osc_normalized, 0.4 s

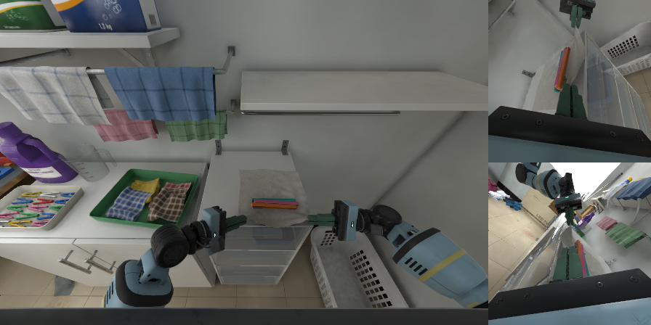R 401 -212 923, 4 100 -5, 54 2 84, 2. L 398 7 927, 49 -78 -39, -56 6 -83, 2. Base. Head 0 43. Camera 152 0 1397, 73 0 -68, 0 -100 0

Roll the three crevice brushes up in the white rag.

[0.062, 0.002, 0.065, 0.005, 0.347, 0.003, 1.00, 0.061, -0.004, 0.071, -0.087, 0.238, 0.072, 1.00, 0.000, 0.000, 0.000, 0.000, 0.000]
